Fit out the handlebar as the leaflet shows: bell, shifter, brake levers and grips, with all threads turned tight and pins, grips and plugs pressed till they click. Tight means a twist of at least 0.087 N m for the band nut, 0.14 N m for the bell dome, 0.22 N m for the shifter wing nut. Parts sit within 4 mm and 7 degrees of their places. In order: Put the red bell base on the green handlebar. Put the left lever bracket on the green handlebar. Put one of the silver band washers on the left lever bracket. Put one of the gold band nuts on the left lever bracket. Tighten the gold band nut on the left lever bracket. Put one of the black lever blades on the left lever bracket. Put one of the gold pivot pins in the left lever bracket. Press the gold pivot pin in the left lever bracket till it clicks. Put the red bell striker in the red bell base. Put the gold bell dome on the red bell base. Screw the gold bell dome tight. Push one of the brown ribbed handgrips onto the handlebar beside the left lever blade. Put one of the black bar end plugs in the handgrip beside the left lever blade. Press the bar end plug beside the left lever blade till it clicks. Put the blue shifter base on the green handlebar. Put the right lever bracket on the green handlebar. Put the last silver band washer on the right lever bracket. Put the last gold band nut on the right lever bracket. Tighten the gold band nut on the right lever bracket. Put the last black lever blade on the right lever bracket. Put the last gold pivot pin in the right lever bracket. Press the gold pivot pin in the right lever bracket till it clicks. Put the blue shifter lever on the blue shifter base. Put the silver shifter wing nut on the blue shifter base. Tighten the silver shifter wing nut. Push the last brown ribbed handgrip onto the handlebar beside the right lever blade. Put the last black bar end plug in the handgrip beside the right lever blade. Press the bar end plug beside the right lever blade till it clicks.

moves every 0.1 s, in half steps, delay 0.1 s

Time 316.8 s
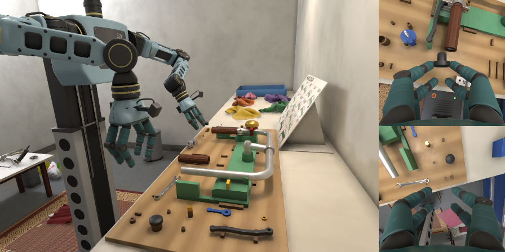C515 R465548377500600500444500417036t519474631i519526631m481526631r481474631e391476368 L508569505548586481480490403025t519520631i519479630m481486629r481513629e489496586

Lt500491498m500504499r500496499
Lt500492498i500512496m500501500r500499500
Lt500495499i500510498m500496502r500504502
Lt500496499i500507498m500494502r500506502
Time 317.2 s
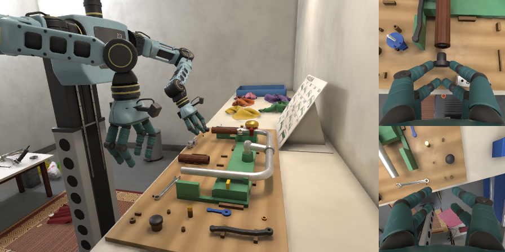C515 R465548377500600500444500417036t519474631i519526631m481526631r481474631e391476368 L509574502547587484469500405025t519519631i519479631m481491627r481508627e494495580

Lt500497499i500506498m500493502r500507502
Lt500498500i500505499m500494502r500506502
Li500504499m500495501r500505501
L500502503i500503499m500496501r500504501
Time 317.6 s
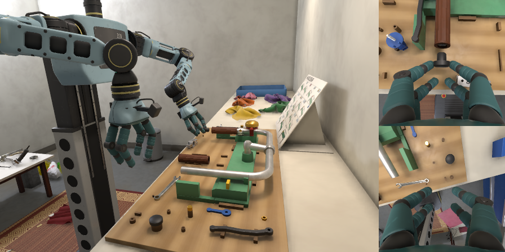C515 R465548377500600500444500417036t519474631i519526631m481526631r481474631e391476368 L509574502547587484469500405026t519520631i519478631m481485629r481514629e494495580

Lt500498499
hold
Lm500498500r500502500
Lt500496499i500506499m500502500r500498500
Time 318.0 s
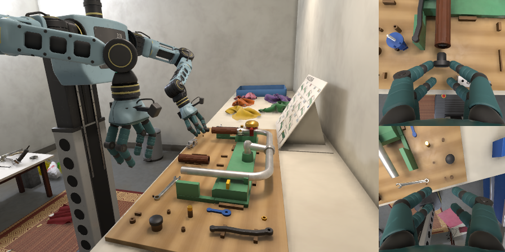C515 R465548377500600500444500417036t519474631i519526631m481526631r481474631e391476368 L509574502547587484469500405027t519521631i519478631m481481630r481518630e494495580

Lt500493498i500511497m500508498r500492498
Lt500490497i500516495m500512496r500488496
Li500514496m500509497r500491497
Lt500494499i500509498m500500499r500500499
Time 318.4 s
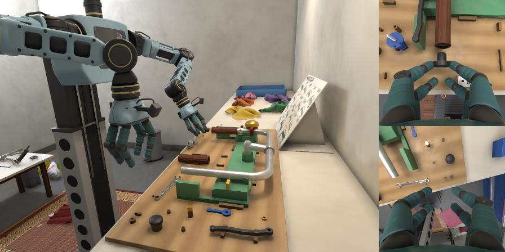C515 R465548377500600500444500417036t519474631i519526631m481526631r481474631e391476368 L509574502547587484469500405025t519520631i519479631m481487629r481512629e494495580

Lt500496499i500507498m500495502r500505502
Lt500497499i500505498m500493502r500507502
Lt500498499i500504499m500494502r500506502
Lm500495501r500505501
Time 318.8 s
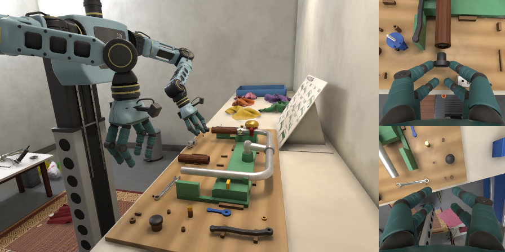C515 R465548377500600500444500417036t519474631i519526631m481526631r481474631e391476368 L509574502547587484469500405026t519520631i519478631m481486629r481513629e494495580

Li500504499
Lt500495499i500508498m500502500r500498500
Lt500492498i500513496m500508498r500492498
Lt500490497i500516495m500511497r500489497
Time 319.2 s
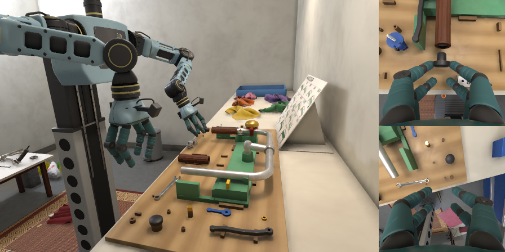C515 R465548377500600500444500417036t519474631i519526631m481526631r481474631e391476368 L509574502547587484469500405026t519520631i519478631m481483630r481517630e494495580

L501502501t500492498i500514496m500506498r500494498
L503502500500500497500t500494498i500510497m500499500r500501500
L506502497500500494500t500496499i500507498m500495502r500505502e508494490
L509502495499500493500t500497499i500506498m500493502r500507502e512488486
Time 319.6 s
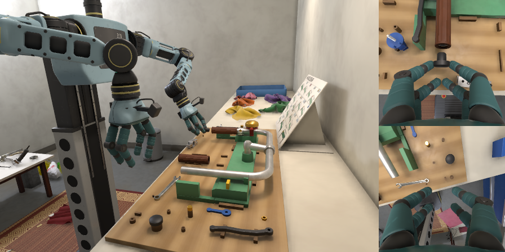C515 R465548377500600500444500417036t519474631i519526631m481526631r481474631e391476368 L509574502548587484469500405025t519520631i519479631m481490628r481509628e494495580

L513502494498500491500i500505499m500494502r500506502e512488486
L513502494t500498499i500504499m500495501r500505501
L514502495497500494500t500498500m500496501
L510502496t500497500i500505499m500499500r500501500
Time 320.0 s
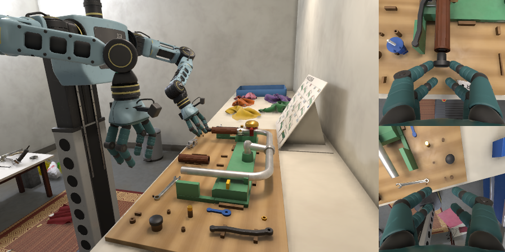C515 R465548377500600500444500417036t519474631i519526631m481526631r481474631e391476368 L511574501551584483469500405026t519520631i519478631m481484630r481516630e495493578

L509502498t500494498i500510497m500505498r500495498
L509502498t500492498i500511497m500507498r500493498
Lt500494498i500510497m500504499r500496499
L504500499t500495499i500508498m500500501r500500501
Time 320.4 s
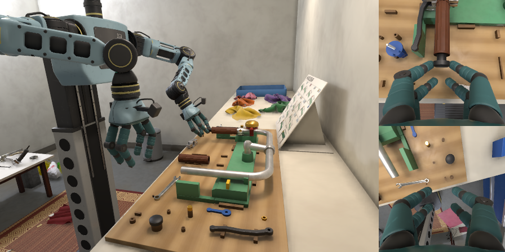C515 R465548377500600500444500417036t519474631i519526631m481526631r481474631e391476368 L513574500552584483469500405025t519520631i519479631m481486629r481513629e496493577

L503500500t500497499i500506498m500497501r500503501
Li500505498m500496501r500504501
Lt500498500i500504499m500496501r500504501
Lm500496501r500504501
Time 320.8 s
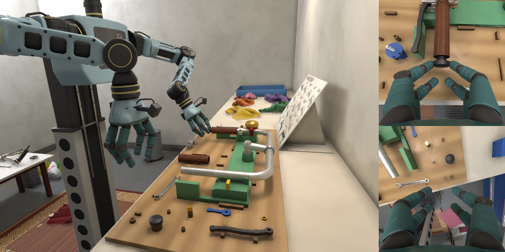C515 R465548377500600500444500417036t519474631i519526631m481526631r481474631e391476368 L514574500552584483469500405026t519520631i519478631m481485630r481514629e496493577

Li500505499m500499500r500502500
Lt500497499
Li500504499m500499500
Lt500498499r500501500
